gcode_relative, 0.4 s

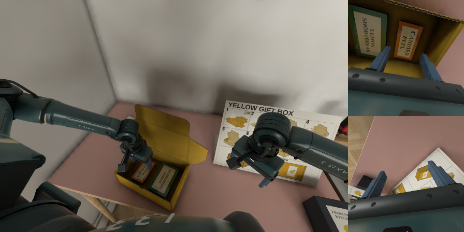R 410 -89 185, 12 -7 -99, 48 88 0, 92. L 345 284 82, 8 -1 -100, 4 100 -1, 66. Base. Head 24 41. Camera 107 34 615, 69 30 -65, 40 -92 0

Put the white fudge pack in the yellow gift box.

T2 G91 G1 X0.4 Y0.7 Z38.4
